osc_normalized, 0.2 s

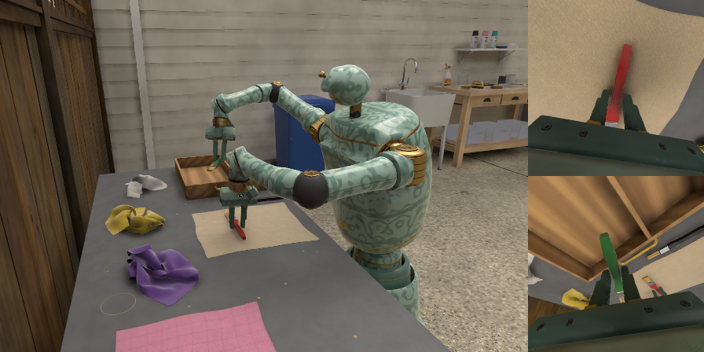R 538 -330 143, 17 30 -94, -88 47 -1, 19. L 559 13 23, 7 0 -100, 100 -2 7, 24. Base. Camera 821 1055 563, -30 -89 -33, -95 32 0

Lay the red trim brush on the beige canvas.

[0.000, 0.000, 0.000, 0.000, 0.000, 0.000, 0.75, -0.003, 0.004, -0.012, 0.000, 0.000, 0.000, 0.66, 0.000, 0.000, 0.000]
